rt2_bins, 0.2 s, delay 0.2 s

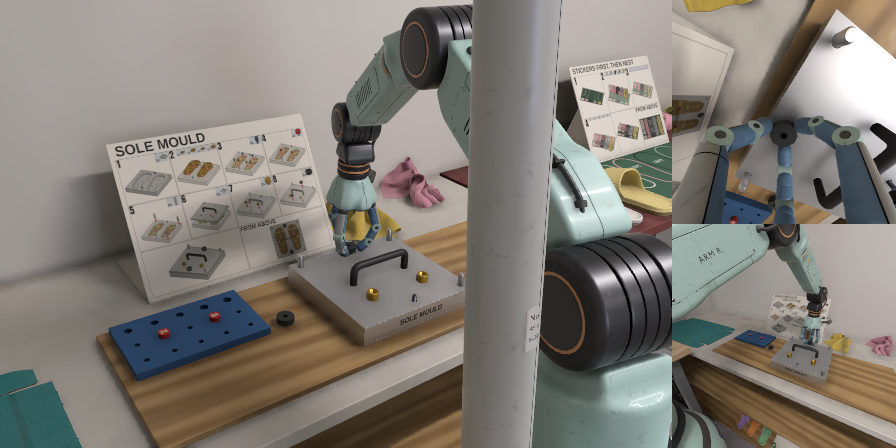R 584 -147 71, 2 0 -100, -100 0 -2, 31, tips 0 -24 147, 20 11 146, -20 13 146. Base. Camera -297 527 657, 73 -53 -44, -58 -82 3

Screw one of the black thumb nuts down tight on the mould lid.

0 128 128 128 127 128 212 190 128 128 128 128 128 128 128 128 128 128 128 128
